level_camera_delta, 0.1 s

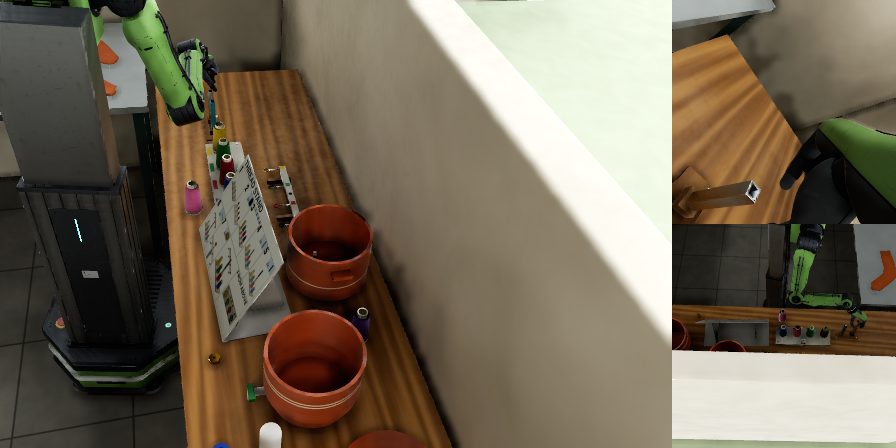R -322 1148 1881, 42 90 9, -21 0 98, 21, tips 15 21 124, 15 72 125, 6 43 74, -10 40 66. Camera 1316, 6 69 72, 100 -9 0

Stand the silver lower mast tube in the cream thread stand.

R484500509500496500500t500500500i500500500m500500500r500500500
